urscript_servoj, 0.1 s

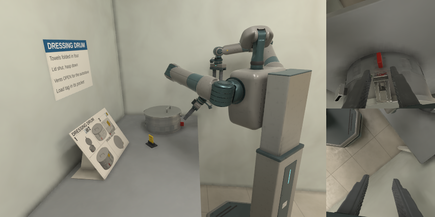R joints 130 45 -118 109 -64 83 -34, 547 -261 332, 0 0 -100, 100 0 0, 50. L joints 101 0 -121 106 -112 90 -32, 598 29 103, 50 40 -77, -62 78 0, 42. Torso joints 708. Base. Camera -567 997 667, 80 -52 -31, -56 -83 -4
servoj([2.2636, 0.7837, -2.0646, 1.9070, -1.1175, 1.4509, -0.5918]) # right
rq_move(156) # right
servoj([1.7562, -0.0011, -2.1183, 1.8546, -1.9476, 1.5721, -0.5515]) # left
rq_move(172) # left
set_torso([0.708])
set_base([0.000, 0.000, 0.0000])

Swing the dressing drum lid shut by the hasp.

servoj([2.2631, 0.7825, -2.0645, 1.9065, -1.1174, 1.4505, -0.5912]) # right
servoj([1.7477, -0.1255, -2.1731, 1.8625, -1.9795, 1.7054, -0.4201]) # left
rq_move(251) # left
set_base([0.000, 0.000, -0.0002])
